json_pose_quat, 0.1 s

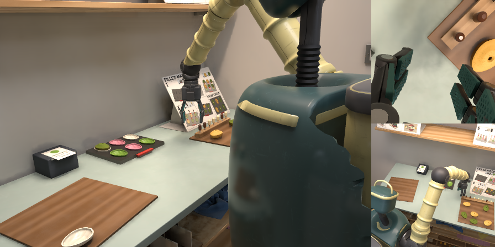R 771 -284 112, 0 1 -100, -71 -70 -1, 66. Base. Camera -312 592 514, 76 -58 -29, -62 -78 -5
{"arm": {"position": [0.771, -0.284, 0.112], "rotation": [0.003, -0.923, 0.384, 0.000], "gripper": 0.066}, "base": [0.000, 0.000, 0.000]}

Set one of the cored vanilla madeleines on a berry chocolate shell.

{"arm": {"position": [0.745, -0.335, 0.109], "rotation": [-0.002, -0.890, 0.455, -0.001]}}
